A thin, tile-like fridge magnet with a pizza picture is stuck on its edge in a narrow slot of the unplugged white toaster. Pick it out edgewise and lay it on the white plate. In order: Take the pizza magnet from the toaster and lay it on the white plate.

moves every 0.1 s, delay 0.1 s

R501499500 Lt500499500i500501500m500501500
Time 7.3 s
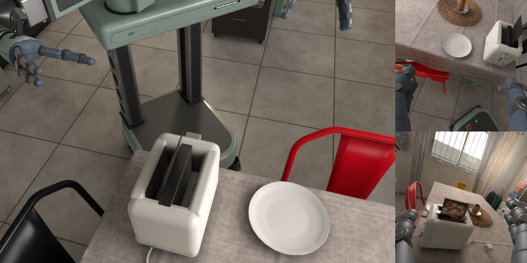C549 R429608388589507455461460417126t500425646i512574647m488574647e389604436 L567607433484573434401485506126t500575645i512426647m488426647e562572491

L494500495t500488500i500512500m500512500
L483501488500501500500i500512500m500512500
R500499500 L469503478t500489500i500511500m500511500
L457504469499502500500t500493499i500511499m500511499
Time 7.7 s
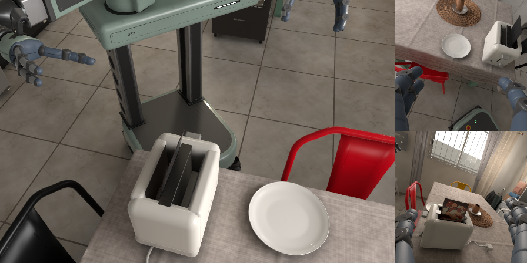C549 R429608388589507455461460417126t500425646i512574647m488574647e389604436 L562607430484573434401485507108t500563646i512438647m488438647e559572489

L449505463499502500500t500494500i500511500m500511500
L446505461499502500500t500494500i500511500m500511500
L445505461499502500500t500494500i500512500m500512500
L446506461499502500500t500493500i500512500m500512500
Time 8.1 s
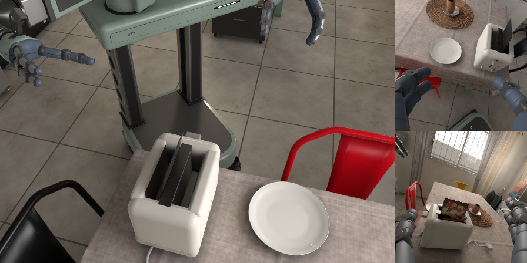C549 R428608388589507455461460417126t500425646i512574647m488574647e389604436 L545609417483573434402485509088t500556646i512451647m488451647e546574478

L446506460499503500500t500492500i500512500m500512500
L446507460t500491500i500512500m500512500
L446507460499503501500t500491500i500512500m500512500
L446508460t500491500i500505500m500505500
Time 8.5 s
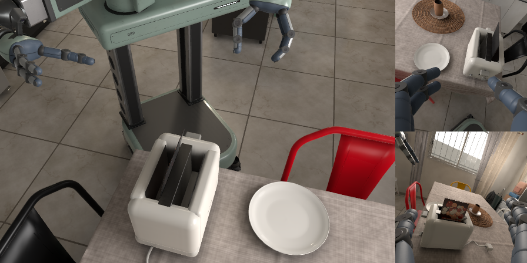C549 R428608388589507455461460417126t500425646i512574647m488574647e389604436 L526612403481572434402485512064t500546646i512465647m488465647e533575466

L448509460499502501500t500491500i500505500m500505500
L448510459499502500500t500489500
L449512458498503500500t500497499i500504499m500504499
L449513458t500485497i500514497m500514497
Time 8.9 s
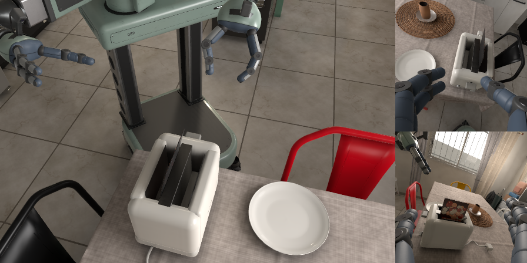C549 R428608388589507455461460417126t500425646i512574647m488574647e389604436 L509615389479572434402485515049t500536646i512470647m488470647e520578453

L453515458499503500500t500496499i500503499m500503499
L457517460499502500500t500484497i500509498m500509498
L466518464499502500500t500502502i500493502m500493502
L475519470
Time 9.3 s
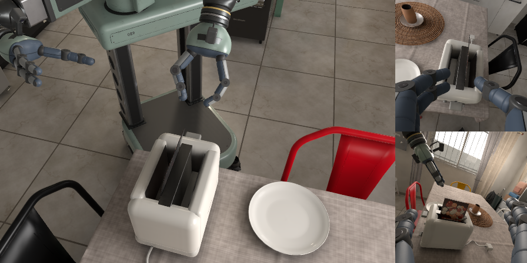C549 R428608388589507455461460417126t500425646i512574647m488574647e389604436 L495620376478571433403486517031t500525644i512477645m488477645e511581443

L484514479t500507502
hold
L498502496i500499500m500499500
hold
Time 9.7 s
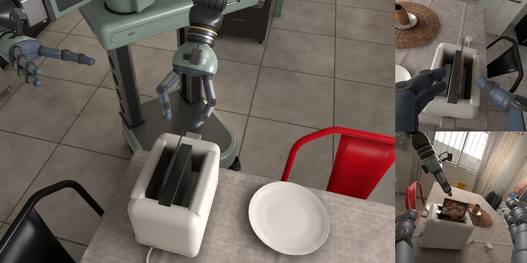C549 R428608388589507455461460417126t500425646i512574647m488574647e389604436 L489625369477571433403486518043t500531646i512470647m488470647e505585435

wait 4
L502498501
hold
hold
hold
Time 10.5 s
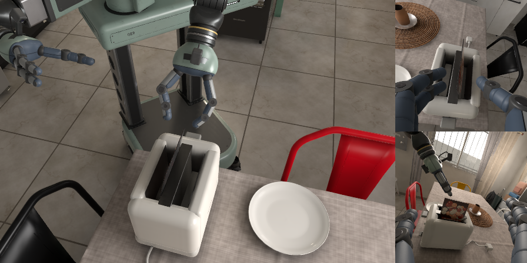C549 R428608388589507455461460417126t500425646i512574647m488574647e389604436 L490624369477571433403486518044t500531646i512470647m488470647e506585435

L498509492500501501500t500494500i500506500m500506500
L496519483500502501500t500488500i500511500m500511500
L494527476t500496499i500503499m500503499
L493528475t500490497i500508498m500508498
L493524478t500495500i500505500m500505500
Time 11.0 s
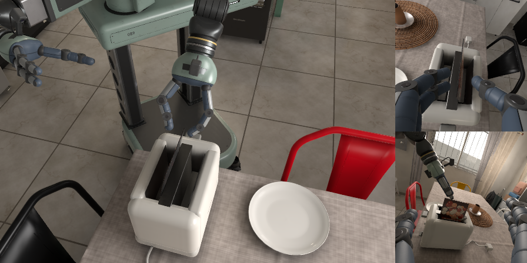C549 R428608388589507455461460417126t500425646i512574647m488574647e389604436 L489629365476571434403485519029t500523646i512477647m488477647e505589430

L494518483t500497501i500504501m500504501
L497512489t500498501i500503501m500503501
L498507494t500496500i500505500m500505500
L500503497t500495500i500506500m500506500
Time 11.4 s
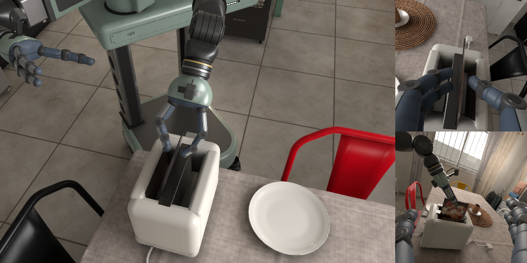C549 R428608388589507455461460417126t500425646i512574647m488574647e389604436 L486637358476571434403485520020t500519645i512482647m488482647e503596423

Lt500495500i500505500m500505500
L501499500t500496500i500505500m500505500
Lt500495500i500506500m500506500
Lt500495500i500506500m500506500
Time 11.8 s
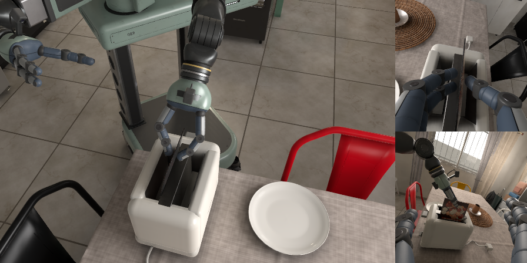C549 R428608388589507455461460417126t500425646i512574647m488574647e389604436 L486638358476571434403485520008t500513645i512488647m488488647e503596423

Lt500495500i500506500m500506500
Lt500495500i500505500m500505500
Lt500497498i500503498m500503498
L502495500t500488494i500509495m500509495
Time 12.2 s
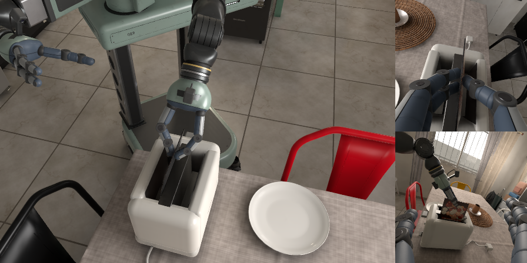C549 R428608388589507455461460417126t500425646i512574647m488574647e389604436 L486637358476571434403485520000t500509646i512493648m488493648e503596423

L504487499t500481489i500515492m500515492
L506474499t500479487i500517491m500517491
L508462498t500479488
L510453498
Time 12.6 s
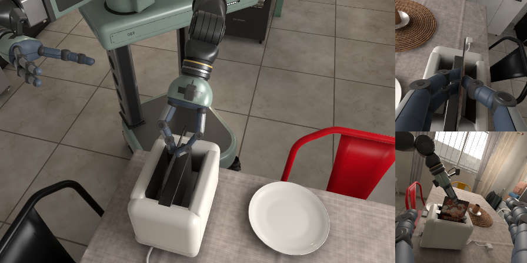C549 R428608388589507455461460417126t500425646i512574647m488574647e389604436 L487633357476571434403485520000t500507644i512494646m488494646e504590423

L512447497t500480489
L519446497500498502500
L530450497499494506500
L544461498499490509500
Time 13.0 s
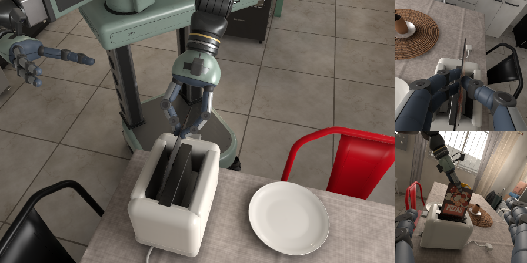C549 R428608388589507455461460417126t500425646i512574647m488574647e389604436 L491618357476571433403485519000t500507644i512494646m488494646e507579422

L555476499499488511500
L562492499499487511500
L565505499499487511500
L565514499499487511500
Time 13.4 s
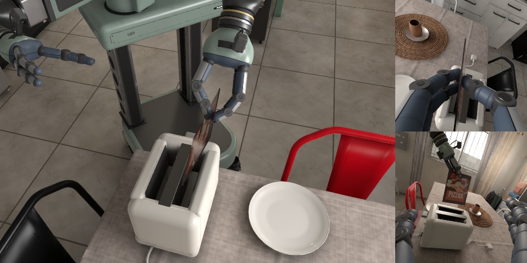C549 R428608388589507455461460417126t500425646i512574647m488574647e389604436 L510608356477567429404472506000t500507644i512494646m488494646e524574424

L564520499499487511500
L561526500499487511500
L559531500499487510500
L556536500499487510500
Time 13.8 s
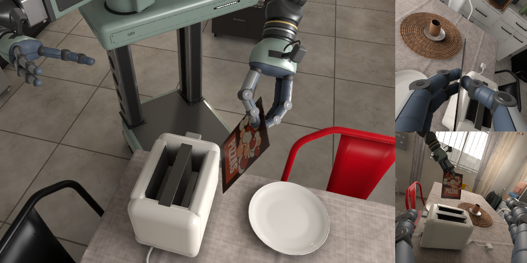C549 R428608388589507455461460417126t500425646i512574647m488574647e389604436 L531615356479563425409460492000t500507644i512494646m488494646e540582426

L553541500499487510500
L548545500499487511500
L543549501499487511500
L538553501499487511500
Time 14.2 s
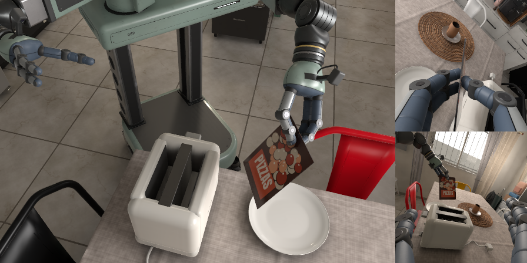C549 R428608388589507455461460417126t500425646i512574647m488574647e389604436 L546627356483560422415451481000t500507644i512494646m488494646e550593427

L533557501499487511500
L526558500499487511500
L519557500499488510500
L512552500499489509500
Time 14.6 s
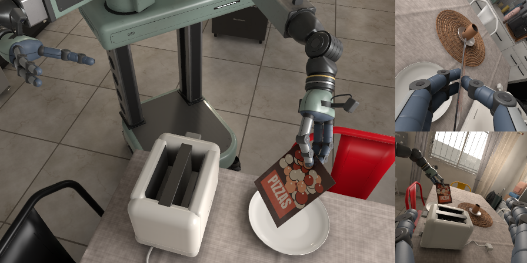C549 R428608388589507455461460417126t500425646i512574647m488574647e389604436 L559648356487557419428439469000t500507644i512494646m488494646e558614429

L507545501500491507500
L504532501500493505500
L501517501
L500506500
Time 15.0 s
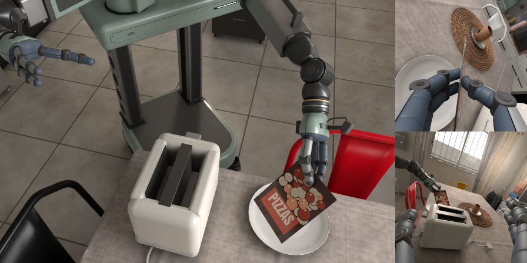C549 R428608388589507455461460417126t500425646i512574647m488574647e389604436 L561662356491555417436433462000t500507644i512494646m488494646e558625430

hold
hold
hold
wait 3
L500499500
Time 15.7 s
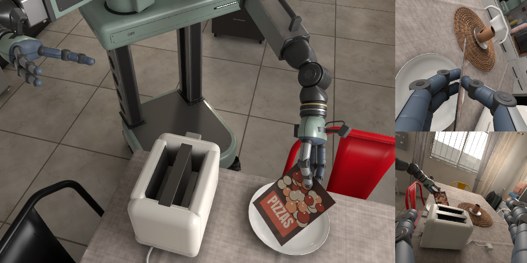C549 R428608388589507455461460417126t500425646i512574647m488574647e389604436 L561663356492555417437433462000t500507644i512494646m488494646e558626430

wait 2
L501508501499500502500t500484492i500514494m500514494
L502517502498500504500t500487494i500512495m500512495
L504522503498500505500t500489495i500510496m500510496
L506521503499499506500t500490495i500509496m500509496
L509520504500497509500i500508496m500508496
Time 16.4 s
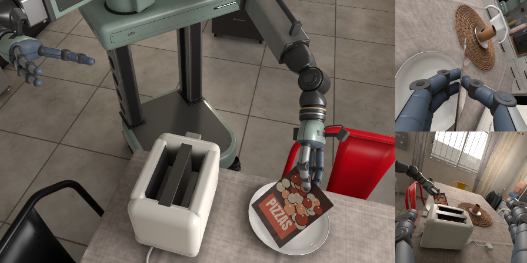C549 R428608388589507455461460417126t500425646i512574647m488574647e389604436 L561668356489553416440429463000t500508645i512494646m488494646e560632430

L511520505502495511500t500491496i500507497
L512522505503495513500t500492496m500507497
L512524505504495514500
L512524504504495514500t500492497
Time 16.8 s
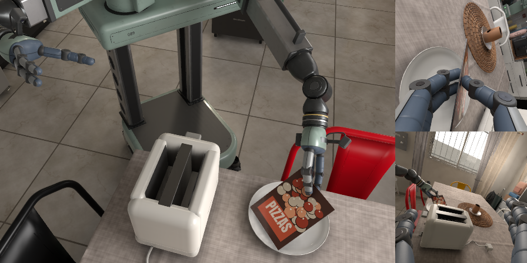C549 R428608388589507455461460417126t500425646i512574647m488574647e389604436 L565676358487553417451423459000t500508645i512493647m488494646e564638431

L510524504505495514500i500507497
L507521503504497512500t500493497m500507497
L506517502504498510500
L504511501
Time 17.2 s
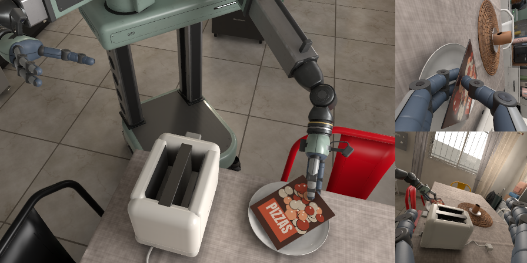C549 R428608388589507455461460417126t500425646i512574647m488574647e389604436 L568684359482555418466419453000t500508645i512493647m488493647e569644431

hold
Lm500506497
hold
hold
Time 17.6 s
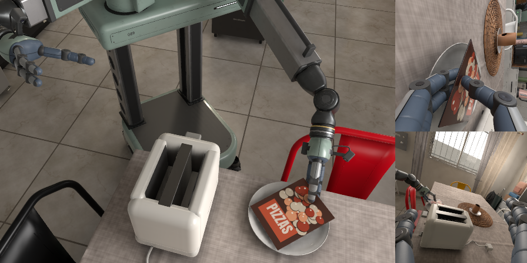C549 R428608388589507455461460417126t500425646i512574647m488574647e389604436 L568686359481555419469418451000t500508645i512493647m488493647e570645430

L497497498503501494500t500497499i500504498m500504499
L495495495506502487500t500501500i500499500m500501500
L495494495508505482500t500502500i500498500m500498500
L497496496508508481500t500501500i500500499m500500499
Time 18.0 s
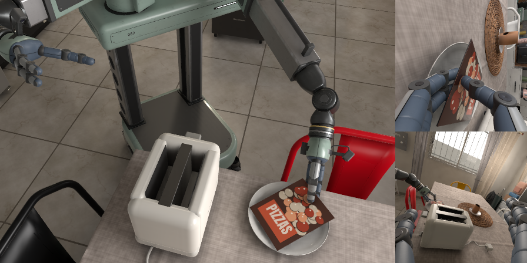C549 R428608388589507455461460417126t500425646i512574647m488574647e389604436 L567685358484560422461423449000t500509645i512491648m488492647e567641428

L498497499507512482500t500502500i500499499m500498499
L499500501506516484500t500501500i500501499m500499500
L501500503504518486500t500514500i500487499m500486500
L503500504503519488500t500510500i500492499m500493500
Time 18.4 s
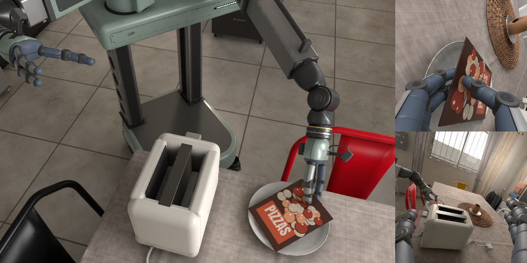C549 R428608388589507455461460417126t500425646i512574647m488574647e389604436 L567685358487569429440437450005t500511645i512488647m488491646e566637424

L506499506502517491500t500522500i500481499m500483500
L509498507501513493500t500506500i500495500m500494500
L513494508501508496500t500512500i500488500m500485500
L515488509t500504500i500495500m500492500
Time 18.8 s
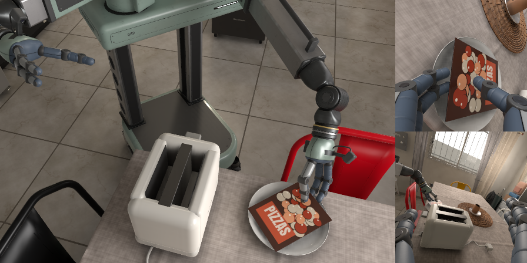C549 R428608388589507455461460417126t500425646i512574647m488574647e389604436 L568685360482572433425446462035t500528645i512474647m488477647e570635423

L514475512t500512500i500487500m500485500
L511462516t500504500i500495500m500494500
L508450520t500514500i500486500m500485500
L507445523t500505500i500495500m500495500
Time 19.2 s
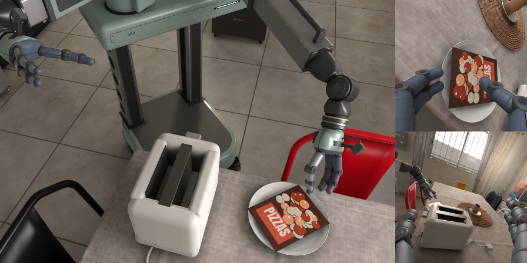C549 R428608388589507455461460417126t500425646i512574647m488574647e389604436 L573676364481573434424447463055t500537645i512464647m488465647e574626428

L507448522t500513500i500487500m500487500
L505456518
L503471511500500500500
hold
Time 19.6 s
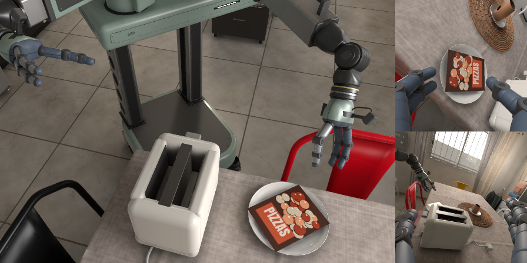C549 R428608388589507455461460417126t500425646i512574647m488574647e389604436 L574661371481573434424447463077t500548645i512453647m488453647e574615433

hold
hold
hold
hold
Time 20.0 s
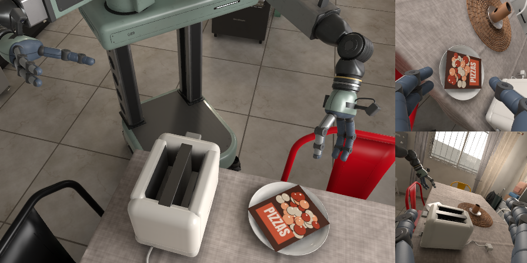C549 R428608388589507455461460417126t500425646i512574647m488574647e389604436 L575658372481573434424447463083t500551645i512451647m488451647e575612434

hold
hold
hold
hold
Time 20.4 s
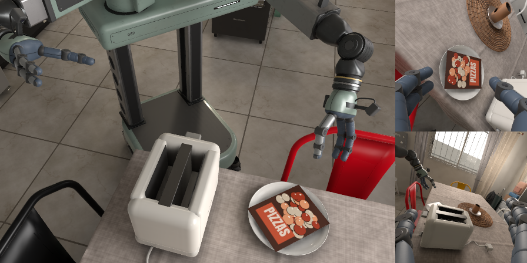C549 R428608388589507455461460417126t500425646i512574647m488574647e389604436 L575658372481573434424447463083t500551645i512450647m488451647e575612434

hold
hold
hold
hold
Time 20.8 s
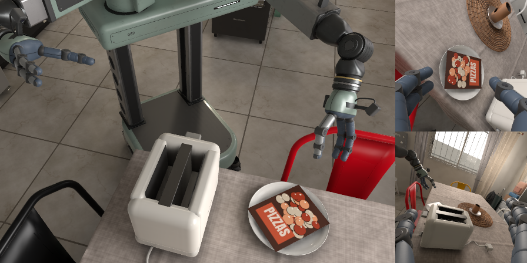C549 R428608388589507455461460417126t500425646i512574647m488574647e389604436 L575658372481573434424447463083t500551645i512450647m488451647e575612434

done
